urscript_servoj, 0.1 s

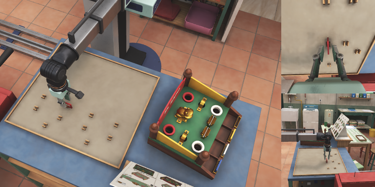R joints 95 92 151 151 0 -92 -95, -15 -760 59, 0 0 -100, 0 -100 0, 26. Torso joints 628. Base. Camera 468 -1203 1147, -16 48 -86, 93 37 4
servoj([1.6558, 1.6089, 0.151, 0.151, 0.0009, -1.6065, -1.6511])
rq_move(186)
set_torso([0.628])
set_base([0.000, 0.000, 0.0000])

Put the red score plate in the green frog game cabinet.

servoj([1.6558, 1.5877, 0.151, 0.151, 0.0009, -1.5837, -1.6509])
